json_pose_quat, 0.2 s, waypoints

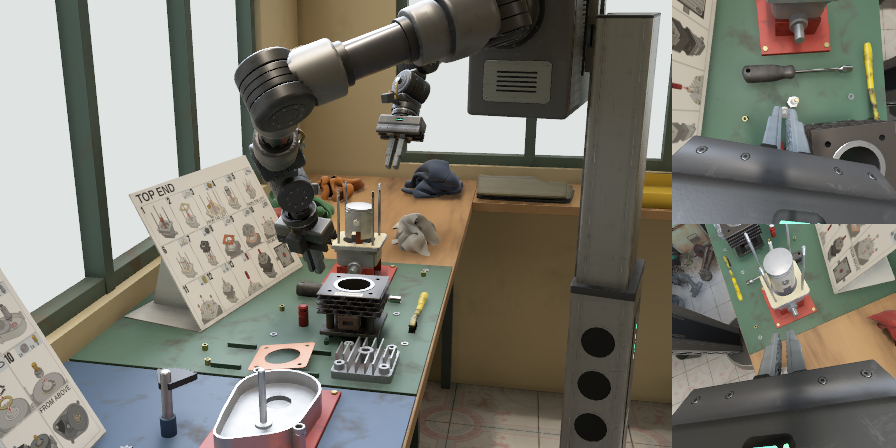R 415 -187 1045, -1 61 -79, 100 0 -1, 9. L 424 210 910, 0 -46 -89, -100 8 -5, 8. Base. Camera -261 1545 1435, 41 -87 -28, -90 -43 -1
{"right": {"position": [0.415, -0.187, 1.045], "rotation": [0.229, -0.669, -0.670, -0.225], "gripper": 0.009}, "left": {"position": [0.424, 0.210, 0.910], "rotation": [0.158, 0.653, -0.719, 0.176], "gripper": 0.008}, "base": [0.000, 0.000, 0.000]}

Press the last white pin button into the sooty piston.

{"right": {"position": [0.356, -0.093, 1.015], "rotation": [0.401, -0.583, -0.582, -0.401]}, "left": {"position": [0.370, 0.121, 0.953], "rotation": [0.345, 0.599, -0.630, 0.355]}}
